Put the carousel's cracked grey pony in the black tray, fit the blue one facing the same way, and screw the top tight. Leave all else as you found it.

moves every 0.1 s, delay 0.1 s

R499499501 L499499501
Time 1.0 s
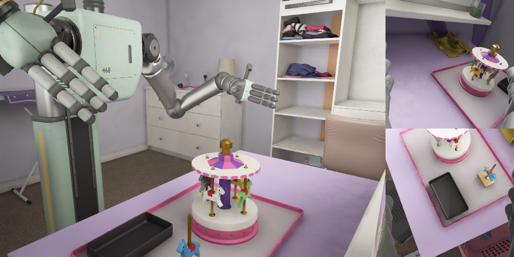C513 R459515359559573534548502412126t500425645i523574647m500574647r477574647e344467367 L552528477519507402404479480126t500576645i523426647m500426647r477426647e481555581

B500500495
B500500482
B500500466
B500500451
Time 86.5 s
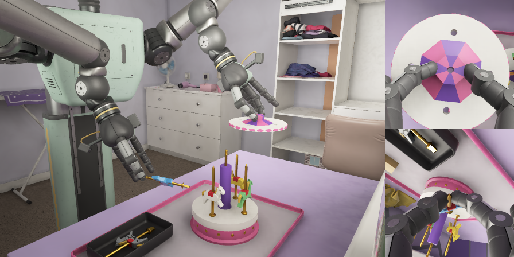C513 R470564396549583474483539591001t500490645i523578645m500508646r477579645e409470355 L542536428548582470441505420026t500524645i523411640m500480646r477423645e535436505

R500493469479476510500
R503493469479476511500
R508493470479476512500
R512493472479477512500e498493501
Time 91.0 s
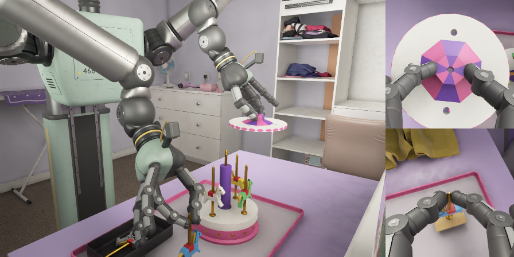C513 R499562347545561435421494439001t500489645i523578645m500508646r477578645e419469360 L542536428548582470441505420026t500524645i523411640m500480646r477423645e535436505

hold
hold
hold
Rt500506497m500489495
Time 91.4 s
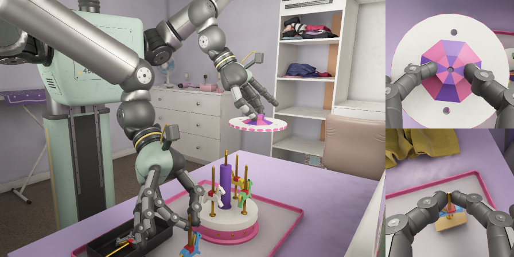C513 R499562347545560435421494439001t500489645i523578645m500508646r477578645e420469360 L542536428548582470441505420026t500524645i523411640m500480646r477423645e535436505

Rt500502499m500496498
Rt500499500m500501500
hold
R499501500t500499500
Rt500499500m500501500
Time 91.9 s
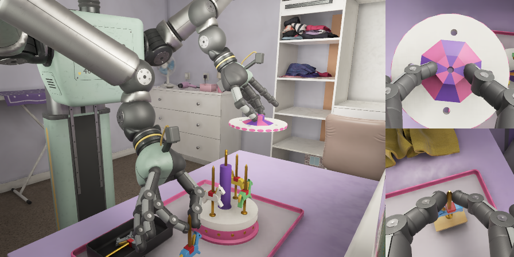C513 R499563347545561435421494439004t500488645i523578645m500510647r477578645e420470360 L542536428548582470441505420026t500524645i523411640m500480646r477423645e535436505

Rt500497500i500502499m500503500r500502499
Rt500492500i500509496m500508500r500509495
Rt500493500i500513493m500507500r500516491
Rt500496500i500514492m500505500r500517490
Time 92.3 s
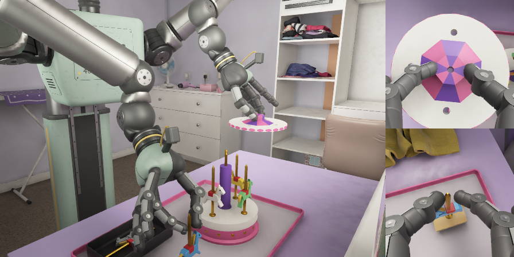C513 R499563347545561435421494439012t500484645i523583643m500514647r477582643e420470360 L542536428548582470441505420026t500524645i523411640m500480646r477423645e535436505

Ri500513491
Ri500511492r500509493
R499499500501499501500t500499500i500509493m500502500r500507494
R500498500504498505500t500498500
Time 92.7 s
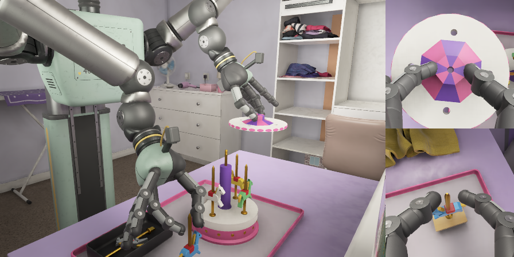C513 R499563347545561435421494439018t500481645i523598633m500517647r477598633e420470360 L542536428548582470441505420026t500524645i523411640m500480646r477423645e535436505

R500497500508496510500
R500497500511495512500r500502499
R500498499511495512500
R501498499511494511500
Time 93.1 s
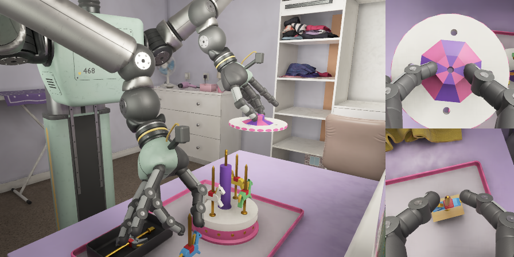C513 R499563347539574446426490434021t500480645i523602630m500519647r477603629e416466359 L542536428548582470441505420026t500524645i523411640m500480646r477423645e535436505

R501498499511494511500
R500498498511494511500
R500497498511493511500
R500497499512493511500
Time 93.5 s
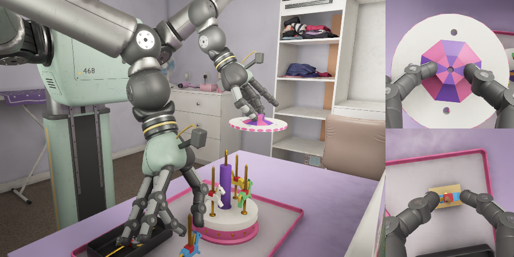C513 R500563347529588462434490426022t500479645i523602630m500519647r477603629e415464359 L542536428548582470441505420026t500524645i523411640m500480646r477423645e535436505

R500498499512493511500
R500499499512493510500
R500499499511494509500
R500499500507497505500
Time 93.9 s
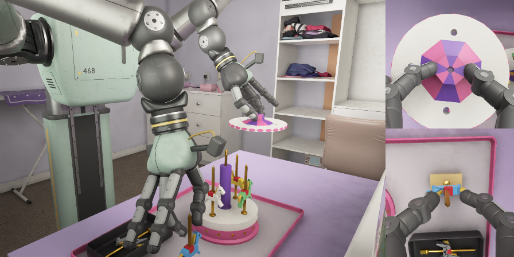C513 R500563346517597481443494418022t500479645i523602630m500519647r477603629e417464360 L542536428548582470441505420026t500524645i523411640m500480646r477423645e535436505

R499499501502499502500
hold
hold
Rt500502500m500498500
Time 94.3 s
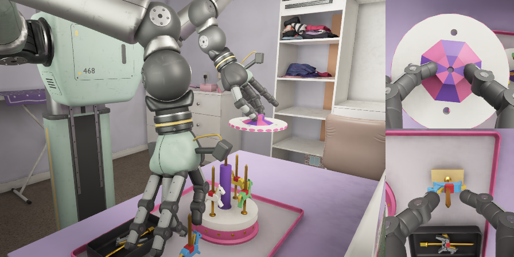C513 R500563346514598485445495417022t500479645i523602630m500519647r477603629e419464361 L542536428548582470441505420026t500524645i523411640m500480646r477423645e535436505

R499499501t500503499m500496499
Rt500505499i500495504m500493498r500497503
Rt500503500i500501499m500498500r500500499
R499499501t500504501m500497501r500500499
Rt500504500m500498501r500502498
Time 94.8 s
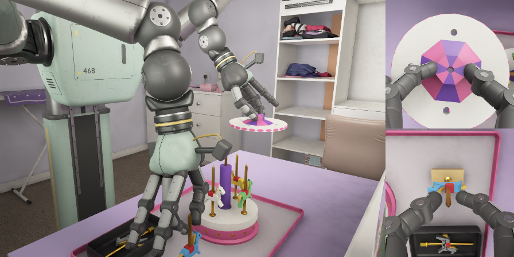C513 R500563346514598485445495417013t500483644i523600631m500514645r477601631e419464361 L542536428548582470441505420026t500524645i523411640m500480646r477423645e535436505

Rt500505500m500496500
Rt500505500m500495500
Rt500505500m500495500
Rt500505500m500495500
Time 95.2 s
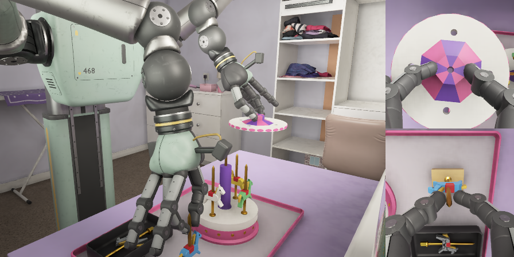C513 R500563347514598485445495417006t500487645i523603629m500511646r477603629e419464361 L542536428548582470441505420026t500524645i523411640m500480646r477423645e535436505

Rt500501499m500498499
Rt500504498i500497503m500494497r500497503
Ri500494505m500493497r500494505
Rt500505498m500493497r500494505
R499496501i500494505r500494505
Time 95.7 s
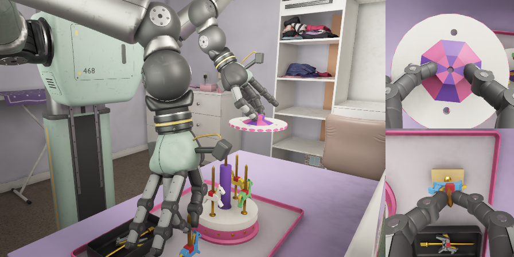C513 R500563347514598485445495417002t500489645i523601631m500509646r477601631e419464361 L542536428548582470441505420026t500524645i523411640m500480646r477423645e535436505

R499493501i500494505r500494505
R499493501i500493505r500494505
Ri500497502r500497502
hold
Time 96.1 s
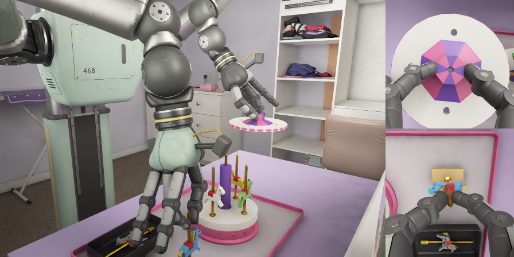C513 R500561347514598485445495417002t500489645i523593637m500509646r477594637e419463361 L542536428548582470441505420026t500524645i523411640m500480646r477423645e535436505

Ri500499501r500501499
R499497500t500506498i500497502m500491497
R499487501t500508497m500488495r500503498 Lt500490497m500514495
R499476502501502500500m500487494r500501499 Lm500513496
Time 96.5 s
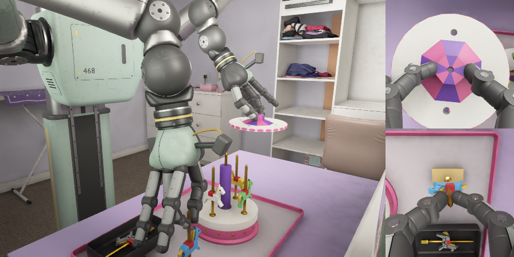C513 R500561347514598485445495417002t500489645i523591638m500509646r477589640e419463361 L542536428548582470441505420026t500524645i523411640m500480646r477423645e535436505

R496477510503513499500i500497502 Lt500491497
R494483519506526499500i500496503m500487494r500499500e500494502 L500499502
R492489525508533499500 L503499508m500513496
R492491527508536500500t500508496i500498501 L507499514e509509515
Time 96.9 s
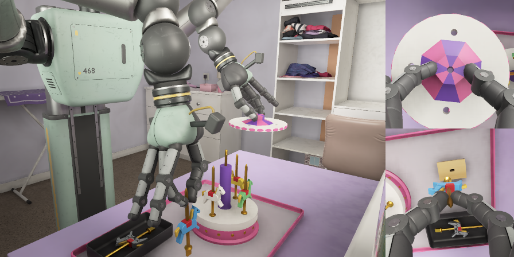C513 R498552351513598487429500429001t500490645i523587641m500508646r477587642e417459362 L542536428548582470441505420027t500524645i523411640m500480646r477423645e535436505

R492492528507537500500i500502498e504500502 L509499518e513516521
R493491528507538501500e505494505 L509500518e512515522
R493491527507537501500e506488508 L509499518
R492491527506537502500e505488508 L508498516
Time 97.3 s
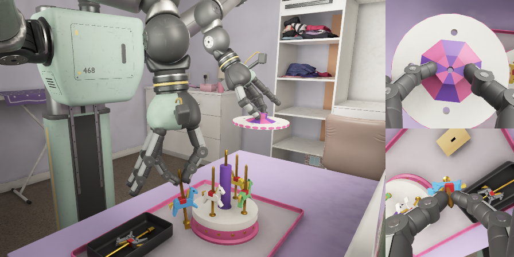C513 R495549362508599492403506477001t500490644i523583643m500509646r477584643e418458363 L546536434548582469441505420027t500524645i523411640m500479646r477423645e539440514

R492492527506537502500e506490508 L504499510
R494493527505538503500e507493507
R496495527505538503500e510493509 L499499500501500500500
R499496527505538504500e511492511
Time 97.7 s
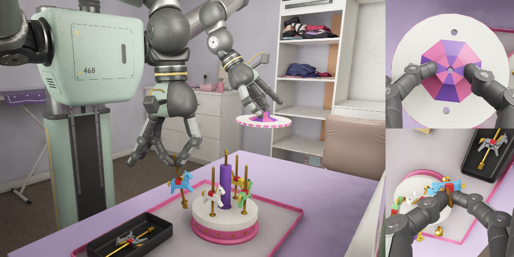C513 R493546374502600497406503533001t500490644i523583643m500509646r477584643e420453366 L549536439548582469441505420027t500524645i523411640m500479646r477423645e540442520

R501495528504538504500e513494511
R502496528503538505500e514499509
R504498527503537505500e516499511
R507499526503538506500e518501513
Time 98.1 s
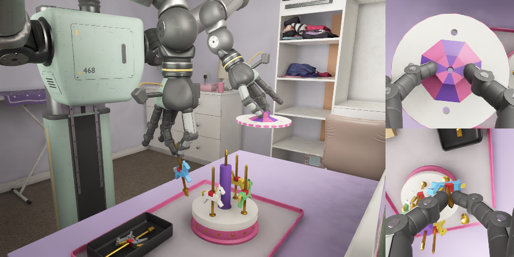C513 R493544386497600503438496578001t500490644i523583643m500509646r477584643e424450370 L549536439548582470441505420027t500524645i523411640m500479646r477423645e540442520

R511498522502537506500e521500516
R514499518501537507500e522503516
R518500511501537507500e525503520
R522502507501538508500e527507522
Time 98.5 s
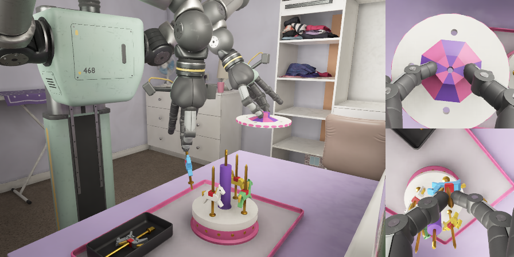C513 R498544396492599508489491599001t500490644i523583643m500509646r477584643e432450376 L549536439548582470441505420027t500524645i523411640m500479646r477423645e540442520

R524501503500536508500e529508525
R523502501499532507500e528511524
R518501500499524505500e522511520
R510500500499515503500e515507515
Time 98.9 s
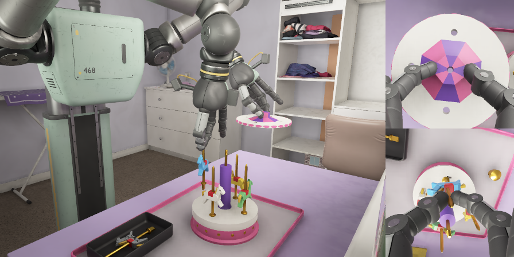C513 R509545398486598514542492590001t500490644i523583643m500509646r477584643e444453386 L549536439548582470441505420027t500524645i523411640m500479646r477423645e540442520

R503499499499507501500
hold
hold
hold
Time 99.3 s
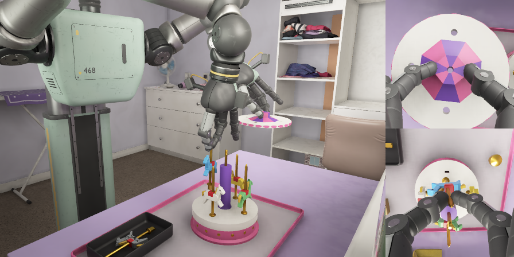C513 R512545398486598515555495584001t500490644i523583643m500509646r477584643e447455389 L549536439548582470441505420027t500524645i523411640m500479646r477423645e540442520

hold
hold
R497499500500500500500
hold
hold
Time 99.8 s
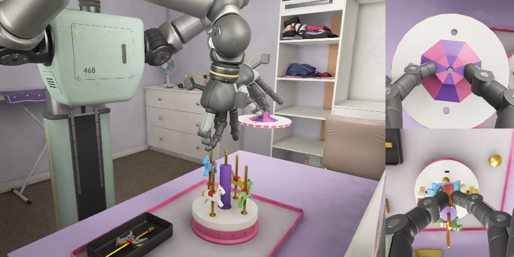C513 R512545398486598515554495584001t500490644i523583643m500509646r477584643e447455389 L549536439548582470441505420027t500524645i523411640m500479646r477423645e540442520

hold
R496504501501502499500
R494508503502503498500
R493510502503503498500
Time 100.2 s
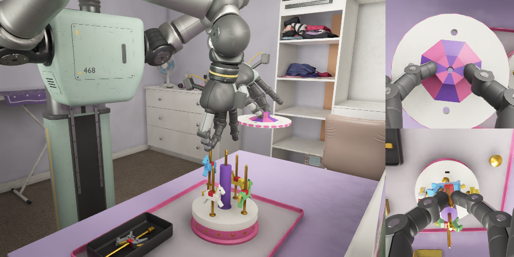C513 R511546398486598516555494583001t500490644i523583643m500509646r477584643e446455388 L549536439548582470441505420027t500524645i523411640m500479646r477423645e540442520

R495509502503503498500
R497508502
R498507501
R498504501
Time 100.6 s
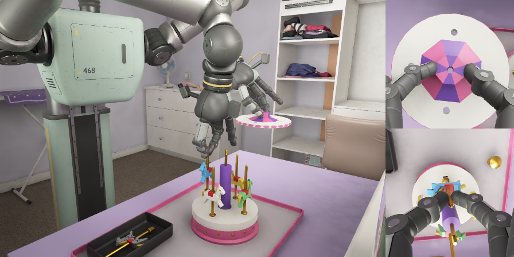C513 R510550399489597520558490581001t500490644i523583643m500509646r477584643e443458382 L549536439548582470441505420027t500524645i523411640m500479646r477423645e540442520

R498501500
hold
hold
R498500500
